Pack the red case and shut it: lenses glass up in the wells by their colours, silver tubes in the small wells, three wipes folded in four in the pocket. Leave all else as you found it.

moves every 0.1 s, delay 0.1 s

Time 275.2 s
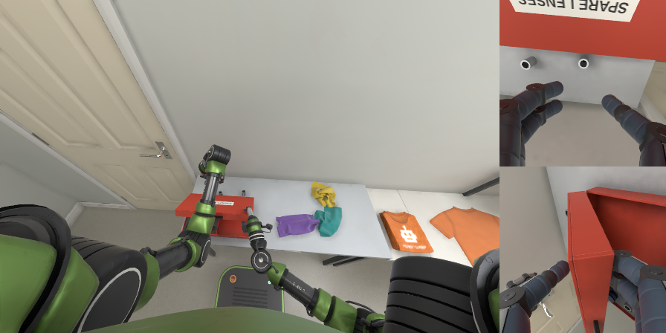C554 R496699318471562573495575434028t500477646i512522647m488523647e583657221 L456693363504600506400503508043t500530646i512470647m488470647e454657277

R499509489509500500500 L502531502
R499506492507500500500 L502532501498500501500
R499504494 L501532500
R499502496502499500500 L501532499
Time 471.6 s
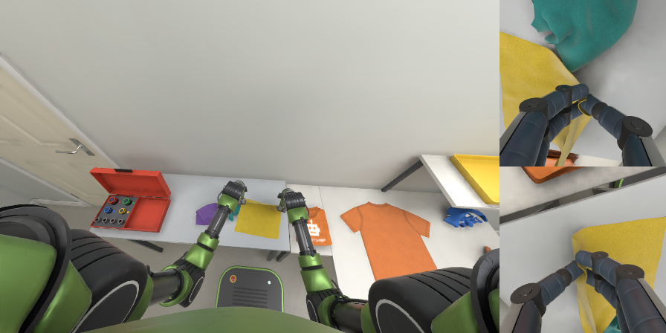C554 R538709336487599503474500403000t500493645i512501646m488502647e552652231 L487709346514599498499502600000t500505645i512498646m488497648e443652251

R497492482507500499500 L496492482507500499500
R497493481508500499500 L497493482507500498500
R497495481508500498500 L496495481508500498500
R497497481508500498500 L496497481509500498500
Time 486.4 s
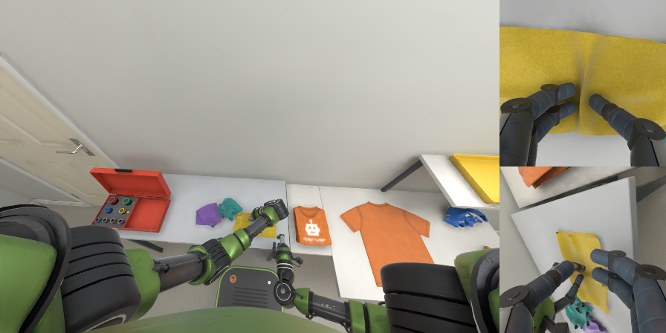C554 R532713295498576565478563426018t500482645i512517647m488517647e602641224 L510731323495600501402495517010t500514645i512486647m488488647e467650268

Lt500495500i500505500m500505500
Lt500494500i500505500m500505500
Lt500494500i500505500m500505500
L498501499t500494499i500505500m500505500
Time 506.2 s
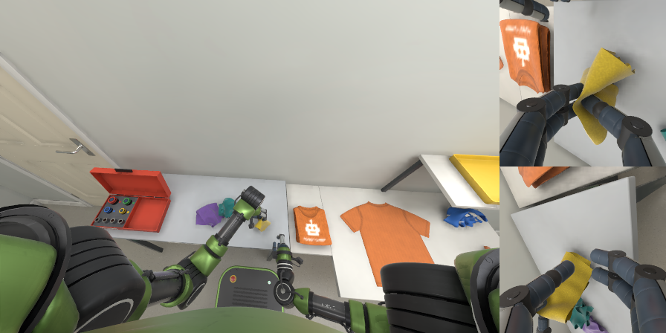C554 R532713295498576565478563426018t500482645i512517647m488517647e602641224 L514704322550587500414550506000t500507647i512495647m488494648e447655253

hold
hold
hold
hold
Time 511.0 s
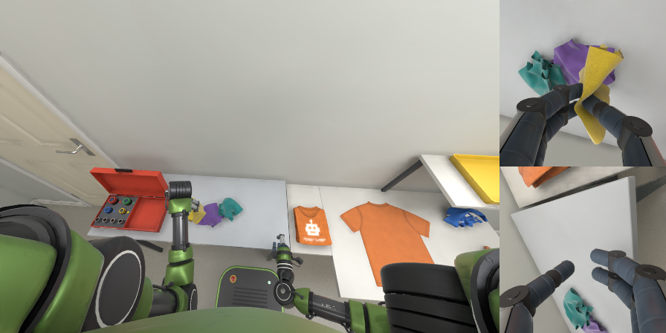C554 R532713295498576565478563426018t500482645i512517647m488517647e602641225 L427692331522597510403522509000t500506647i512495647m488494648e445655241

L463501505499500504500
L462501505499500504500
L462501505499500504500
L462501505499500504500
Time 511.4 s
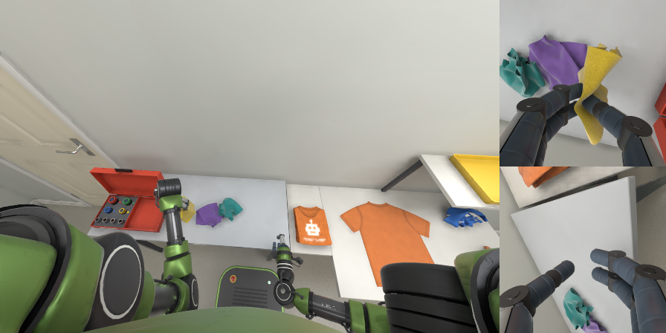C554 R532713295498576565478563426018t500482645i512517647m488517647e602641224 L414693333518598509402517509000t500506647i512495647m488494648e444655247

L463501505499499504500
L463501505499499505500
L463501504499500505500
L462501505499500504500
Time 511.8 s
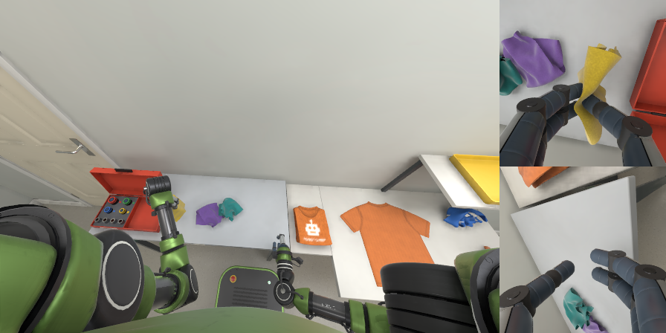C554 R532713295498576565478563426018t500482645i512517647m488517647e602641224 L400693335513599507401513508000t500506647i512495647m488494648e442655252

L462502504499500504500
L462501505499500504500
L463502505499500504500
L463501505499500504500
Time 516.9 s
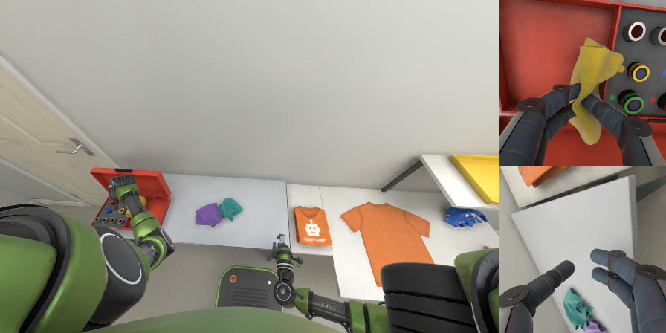C554 R530710294499576565478563426018t500482645i512517647m488517647e600638223 L341705343494600500401494508000t500506646i512495647m488494648e418645276

L507503499500500503500
L507503499500500503500
L507503498501500503500
L507502498501500504500
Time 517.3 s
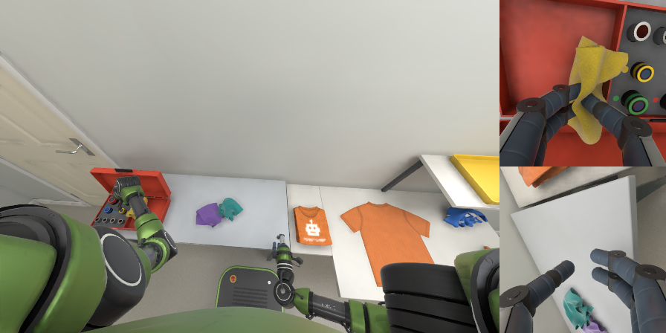C554 R530710294499576565478563426018t500482645i512517647m488517647e600638223 L343707343490599501401490508000t500506646i512495647m488494648e421646274

L507502498
L507503499500500503500
L506503499500500503500
L506503499500500504500
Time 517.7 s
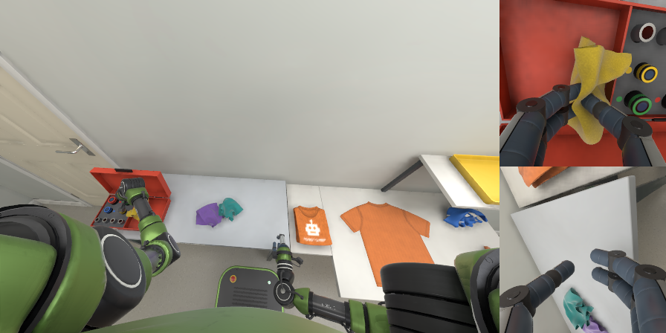C554 R532713295498576565478563426018t500482645i512517647m488517647e602641224 L347711343486599501401486508000t500506646i512495647m488494648e425650273

L506502499500500504500
L507503498500500503500
L507503498501500503500
L507503498501500503500
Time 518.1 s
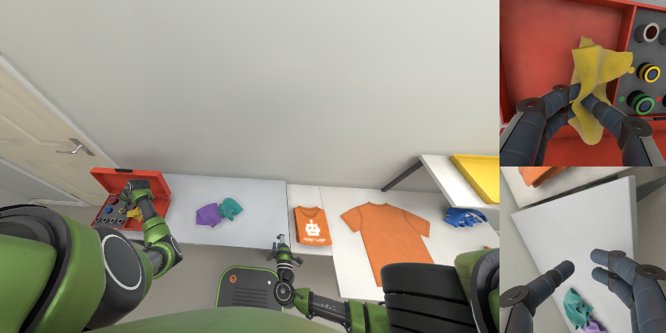C554 R530710294499576565478563426018t500482645i512517647m488517647e600638223 L348709343482598501402482508000t500506646i512495647m488494648e425648271

L506503499500500503500
L506503499500500503500
L506504499500500503500
L507504498501500504500
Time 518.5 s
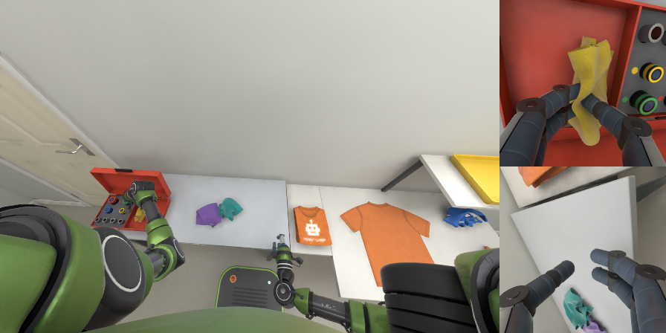C554 R532713295498576565478563426018t500482645i512517647m488517647e602641224 L351713343478598501403478508000t500506646i512495647m488494648e429652270

L506503499501500504500
L506503498500500504500
L506504498500500503500
L506505498500500503500
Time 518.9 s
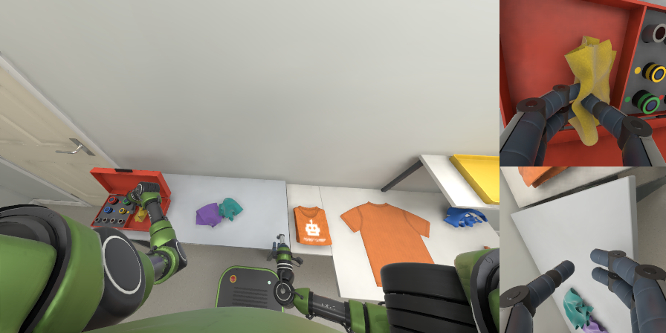C554 R532713295498576565478563426018t500482645i512517647m488517647e602641224 L353715343474596502404474508000t500506646i512495647m488494648e431652269

L506504499500500504500
L505504499500500504500
L506504499501500504500
L506504499501500504500
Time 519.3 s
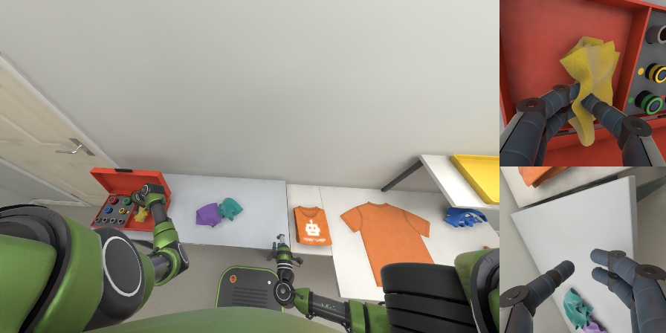C554 R532713295498576565478563426018t500482645i512517647m488517647e602641224 L355717343469595502405469508000t500506646i512495647m488494648e433653267

L506504499501500504500
L505504498500500503500
L505504498500500503500
L505504499500500504500
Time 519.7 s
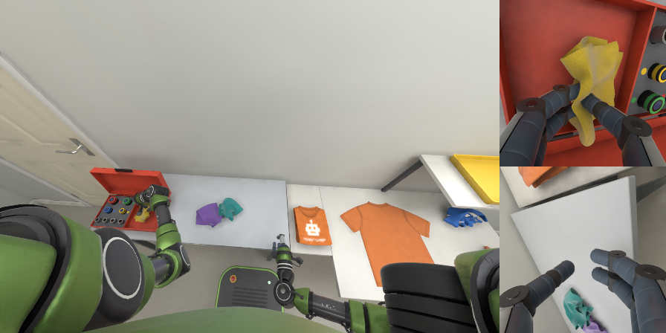C554 R532713295498576565478563426018t500482645i512517647m488517647e602641224 L357718342465594503407465508000t500506646i512495647m488494648e434653266

L506504499500500504500
L506504499501500504500
L505504498501500504500
L505505498
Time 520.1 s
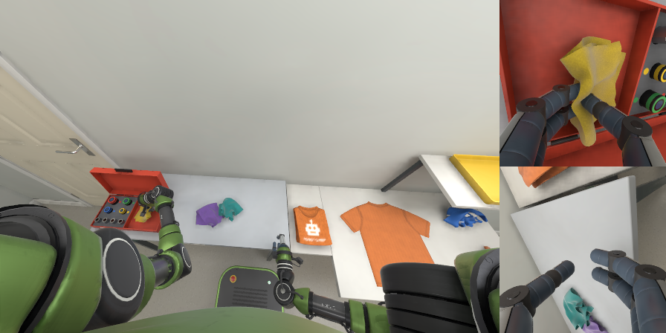C554 R530710294499576565478563426018t500482645i512517647m488517647e600638223 L357717342460592503409460508000t500506646i512495647m488494648e433651265

L505505499500500503500
L506505499500500504500
L506504499500500504500
L506504498501500504500
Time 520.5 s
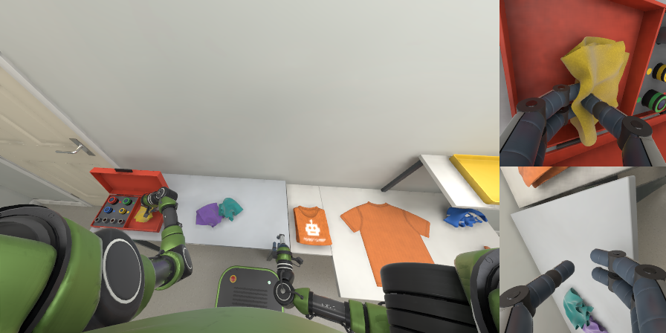C554 R532713295498576565478563426018t500482645i512517647m488517647e602641224 L360722342457590503410457507000t500506646i512495647m488494648e436654265

L505504499501500504500
L505504498501500504500
L504503499500500503500
L504503499500500502500
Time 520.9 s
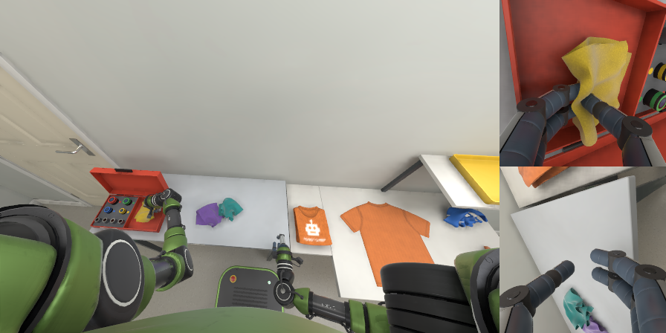C554 R532713295498576565478563426018t500482645i512517647m488517647e602641224 L362723342452588504412452507000t500506646i512495647m488494648e437654264

hold
L501501499500500501500
hold
hold
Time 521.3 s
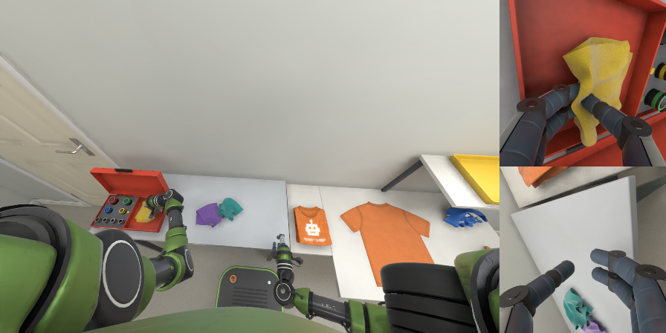C554 R530710294499576565478563426018t500482645i512517647m488517647e600638223 L361721342451587504413451507000t500506646i512495647m488494648e435651264

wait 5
Lt500483491i500513494m500513493
Lt500495495i500502496m500503496
Lt500508498i500491498m500492498
Lt500513499i500487499m500488499
Lt500515501i500486501m500487500
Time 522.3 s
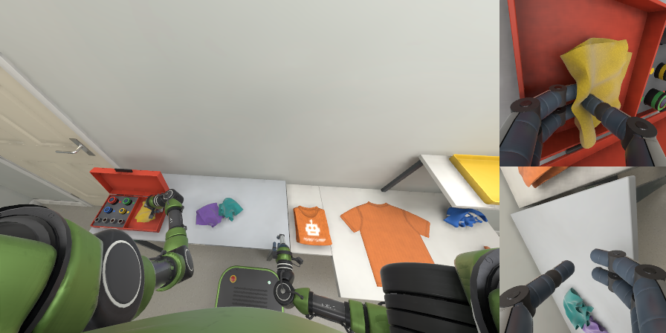C554 R532713295498576565478563426018t500482645i512517647m488517647e602641224 L363724342451587504413451507001t500509644i512491645m488491646e437654264

Lt500508501i500492501m500492501
Li500498501m500497501
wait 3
L501498499
L503497499
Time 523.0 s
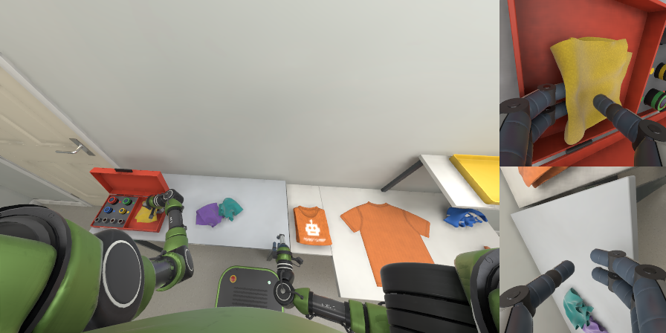C554 R532713295498576565478563426018t500482645i512517647m488517647e602641224 L363724342451587504413451507022t500520645i512481647m488481647e437654264

L506494498
L508493498
L510491498
L511490498
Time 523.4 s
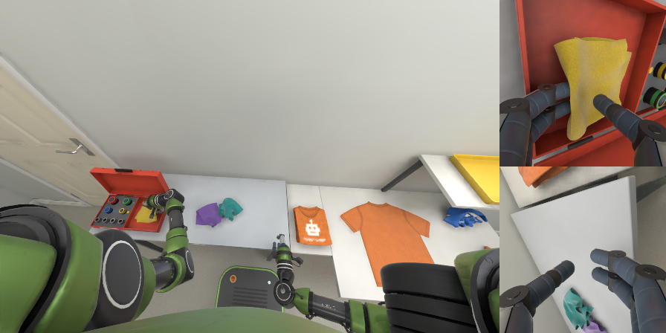C554 R530710294499576565478563426018t500482645i512517647m488517647e600638223 L363719342451587504413450507022t500520645i512482647m488481647e436651262

L510488498500500498500
L508487497500500497500
L506486496500500495500
L505486496499500494500
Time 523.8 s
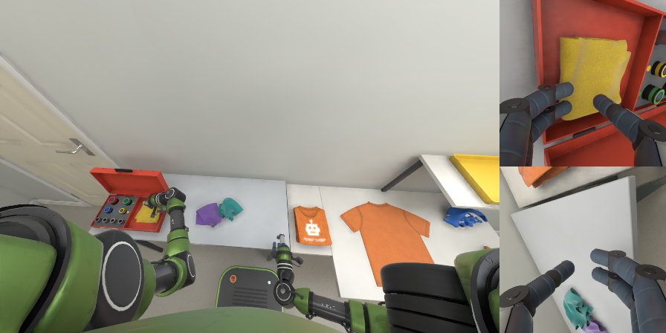C554 R532713295498576565478563426018t500482645i512517647m488517647e602641224 L368718341453588504412453507022t500520645i512482647m488481647e440655259

L504485496499500493500
L504485496500500492500
L503484496500500492500
L503484496500500492500
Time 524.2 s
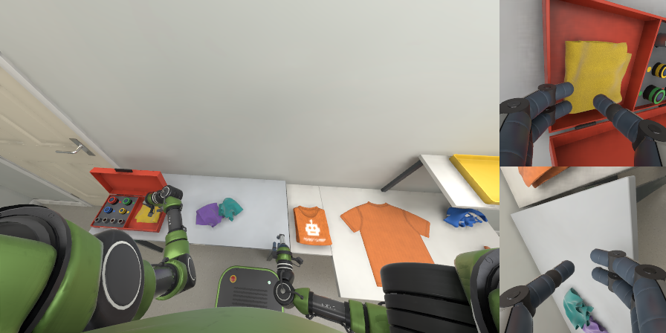C554 R532713295498576565478563426018t500482645i512517647m488517647e602641224 L370713340461592503408461507022t500520645i512482647m488481647e440655258

L503485496499500493500
L504486496499500493500
L503486496499500493500
L503488497500500494500
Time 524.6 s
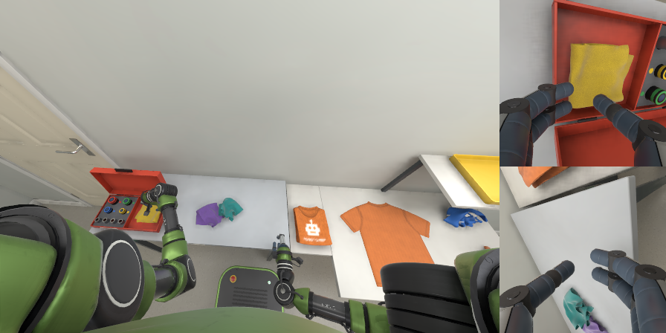C554 R532713295498576565478563426018t500482645i512517647m488517647e602641224 L371708339468595502406468508022t500520645i512482647m488481647e440655257

L502491497500500496500
L501494498500500497500
L501496498
hold
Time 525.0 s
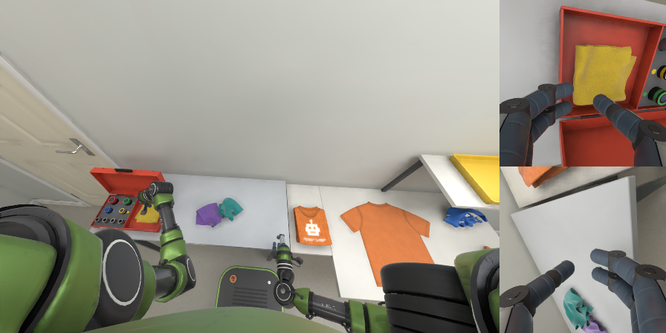C554 R532713295498576565478563426018t500482645i512517647m488517647e602641224 L373705338475597502404474508022t500520645i512482647m488481647e440655257

hold
hold
L506499499500502498500t500504500i500496499m500496499
L513498499500505496500t500506500i500493499m500494499
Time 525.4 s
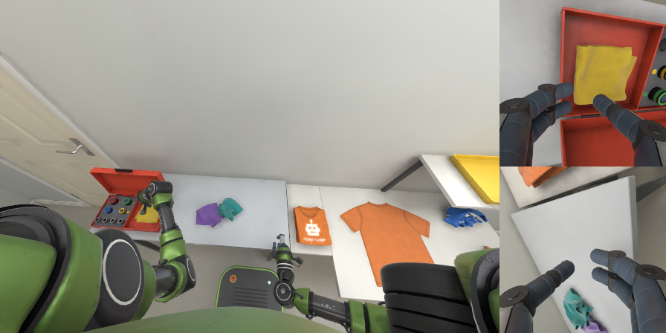C554 R532713295498576565478563426018t500482645i512517647m488517647e602641224 L373705338475597502404475508022t500520645i512482647m488481647e440655257

L522497498500508494500i500494500m500494500
L529497498501511492500
L536496497501514490500
L540496497501516488500
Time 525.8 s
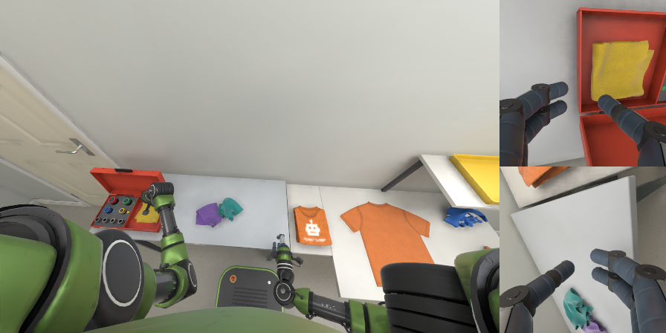C554 R530710294499576565478563426018t500482645i512517647m488517647e600638223 L379701338483598505403482519033t500526645i512475647m488475647e440652253

L542496498501516487500
L542497498501516488500
L543498498501516489500
L544500498501516491500
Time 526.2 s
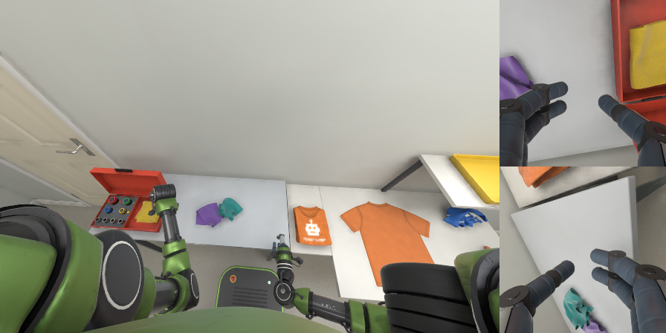C554 R532713295498576565478563426018t500482645i512517647m488517647e602641224 L397703337499600507407496537034t500526645i512475647m488475647e444655247

L545503497501515493500
L546506497501515496500
L546508497501514498500
L547508498502514498500
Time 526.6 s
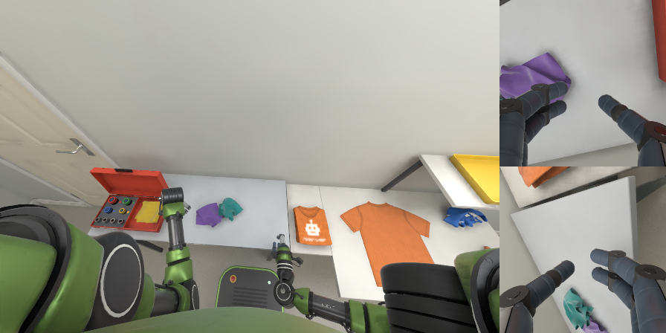C554 R532713295498576565478563426018t500482645i512517647m488517647e602641224 L413704336507600507416502554034t500526645i512475647m488475647e446655241

L546508498502514498500
L545509497502514498500
L541508498502512498500
L536507498501510498500
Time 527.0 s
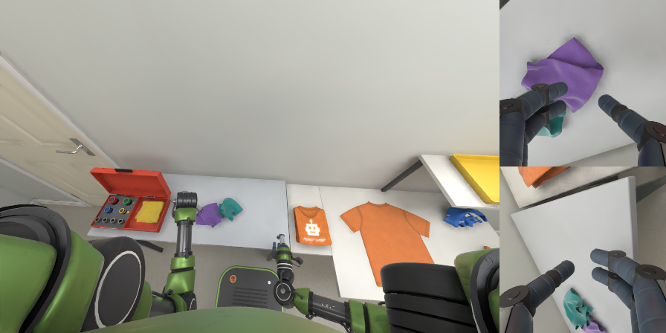C554 R532713295498576565478563426018t500482645i512517647m488517647e602641225 L432708336510599508428502569034t500526645i512475647m488475647e445654233

L527505499501508498500
L519503498501506499500
L510502498
hold
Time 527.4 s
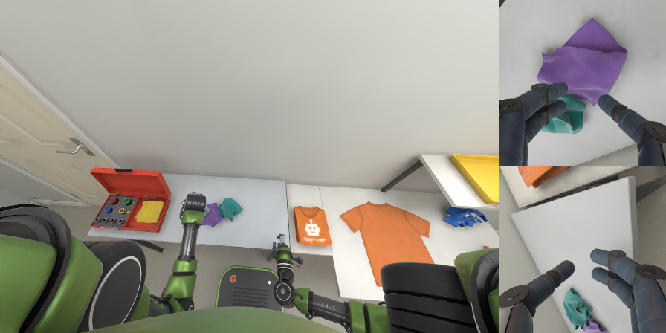C554 R532713295498576565478563426018t500482645i512517647m488517647e602641225 L439709335511599508433502575034t500526645i512475647m488475647e444654232

hold
hold
R497499502499502501500t500496500i500504500m500504500 L499499499500500499500
R493498504498504503500t500489500i500511500m500511500 L498499499
R488497508496506505500 L497498497501500498500
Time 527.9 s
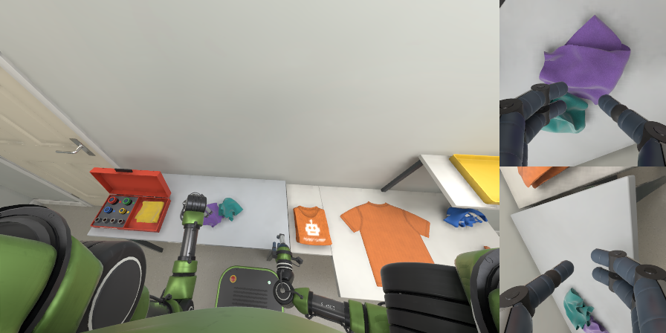C554 R531713295499577564476562426026t500478645i512521647m488521647e601641224 L440709335512599508434502575034t500526645i512475647m488475647e443654231

R484496511494508507500 L496498496502500498500
R481495514493510509500 L495498495502500498500
R480494515492512510500 L495497495502500497500
R479494516492512511500 L495497495502500497500
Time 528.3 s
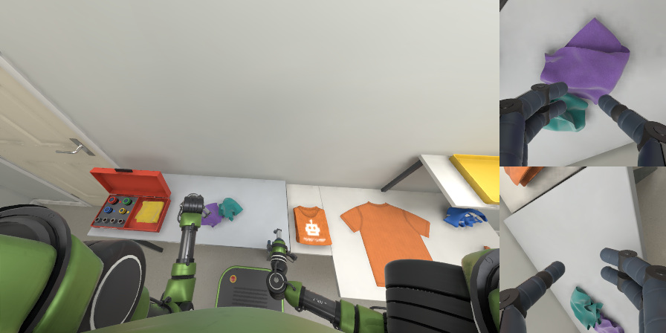C554 R525711300498581558461553424039t500471645i512528647m488528647e592645220 L438708334515598510434502575034t500526645i512475647m488475647e444653229

R478494517492512510500 L495498494502500497500
R478495517492512510500 L495498494502500497500
R478495517492513510500 L495498494502500497500
R479494516492513510500 L495497495503500497500
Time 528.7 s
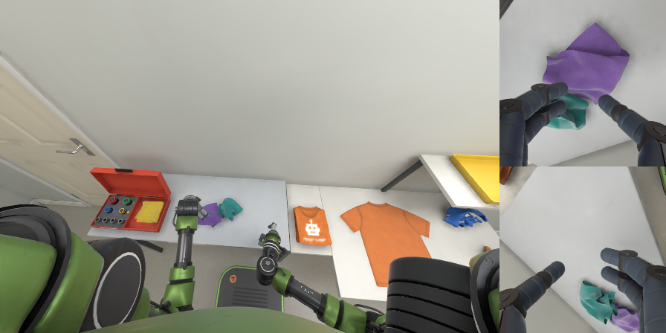C554 R517710306495586550444539427039t500471645i512528647m488528647e582649221 L437708332519597512434503575034t500526645i512475647m488475647e446652226

R479494516492513510500 L495497495
R479494516491512511500 L495498495502500498500
R479495517491512511500 L495498495502500497500
R480495517492512510500 L495498495502500497500
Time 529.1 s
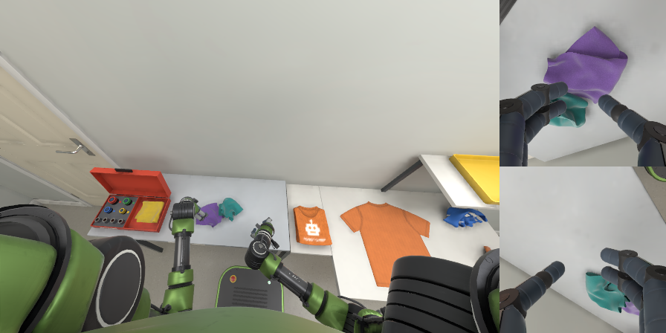C554 R510708312490590542429523434039t500471645i512528647m488528647e571653225 L435707331522596515434503575034t500526645i512475647m488475647e448652224

R479496516492513510500 L495498495502500497500
R479497516492513509500 L496498495502500498500
R479499516491513509500 L497498496502500498500
R478502515491514506500
